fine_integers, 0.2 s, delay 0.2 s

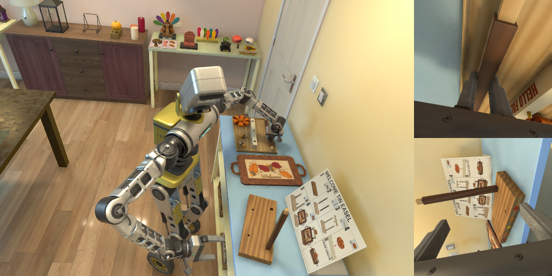R 367 -318 159, 75 62 -23, -10 -24 -97, 110. L 315 638 43, -17 32 -93, -89 -45 0, 19. Base. Camera 498 -866 1233, -30 69 -66, 88 47 10
36692,-31811,15911,-17303,6966,-7080,11000,31507,63801,4304,-24813,15260,4680,1907,0,0,0

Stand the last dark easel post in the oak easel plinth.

36682,-31828,15909,-17300,6966,-7080,11000,33684,57682,11157,-25823,16308,2905,6,-9,0,-1
